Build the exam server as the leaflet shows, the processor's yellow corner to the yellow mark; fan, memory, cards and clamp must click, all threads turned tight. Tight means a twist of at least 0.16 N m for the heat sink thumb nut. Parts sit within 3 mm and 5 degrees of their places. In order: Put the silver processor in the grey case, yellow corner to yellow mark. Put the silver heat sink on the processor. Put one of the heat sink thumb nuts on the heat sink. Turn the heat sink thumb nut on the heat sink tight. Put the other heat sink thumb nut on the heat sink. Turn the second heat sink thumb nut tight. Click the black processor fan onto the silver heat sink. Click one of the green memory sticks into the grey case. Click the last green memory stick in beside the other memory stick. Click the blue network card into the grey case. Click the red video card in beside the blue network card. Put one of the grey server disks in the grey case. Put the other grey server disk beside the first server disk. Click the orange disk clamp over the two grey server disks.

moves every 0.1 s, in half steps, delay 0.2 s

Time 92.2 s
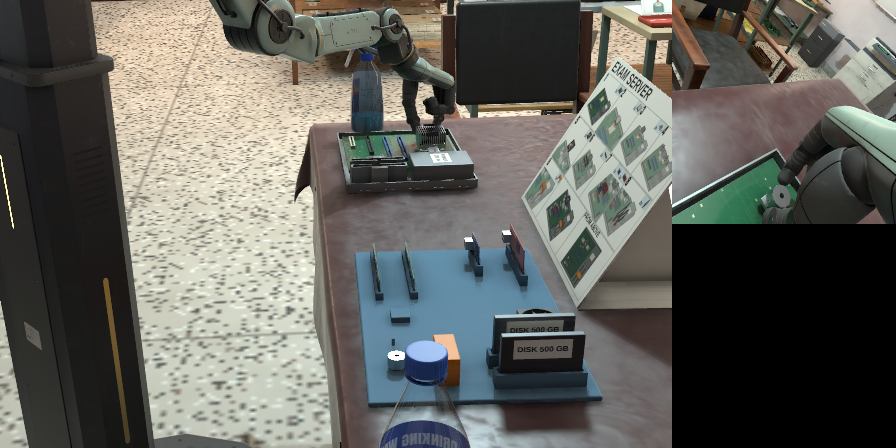C523 R545639719502600501583498556015t519532648i520580650m508552589r487549580e466568633

R500498500500478500500
R500500500500490500500
R500500500
Rt500499500i499501500
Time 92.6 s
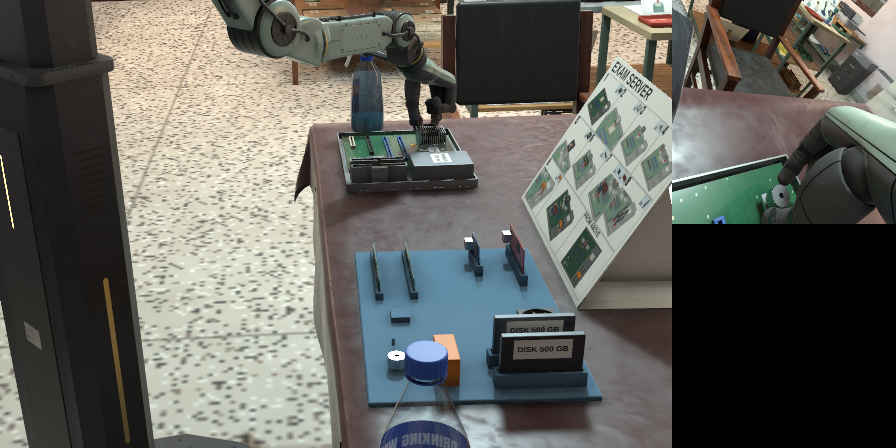C523 R545639719502600502570498571015t519532648i520580650m508552590r487549580e468568631

Rt500503500i500498500
Rt500504500i500497500
hold
Rt500504500i500496500
Rt500498500
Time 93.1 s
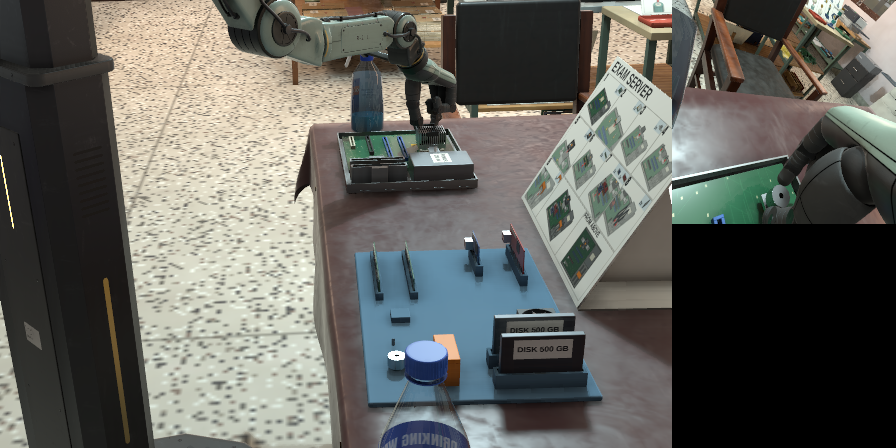C523 R545639719502600502570498571012t519535648i520578650m508553590r487549580e468568631

Rt500498500i500496500
Ri500496500
Ri500496500
Rt501508498i501493498m500500499r500500499
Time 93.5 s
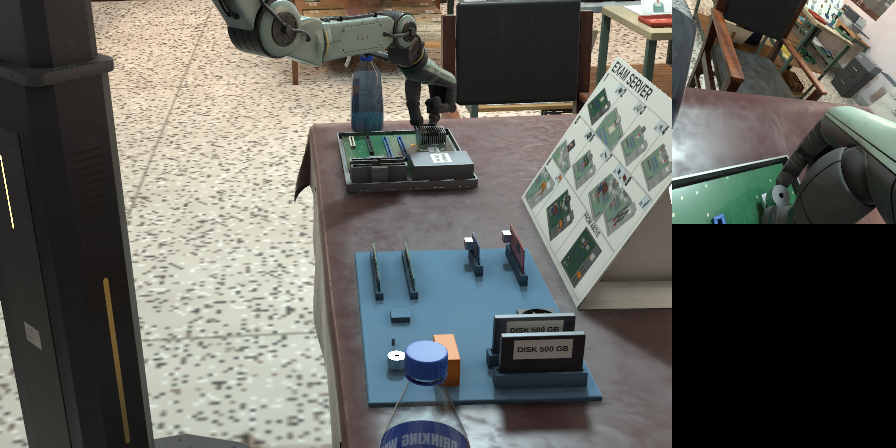C523 R545639719502600502570498571010t519534649i521573650m508553590r487549580e468568631

Rt503523493i504479492m500500497r500500497
Rt504536486i506467484m500499496r500500496
Rt505538484i507464482m500500496
Rt505538484i507464481m500500496r500500497
Ri506464481m500500496r500500497
Ri507464482m500500496r500500497
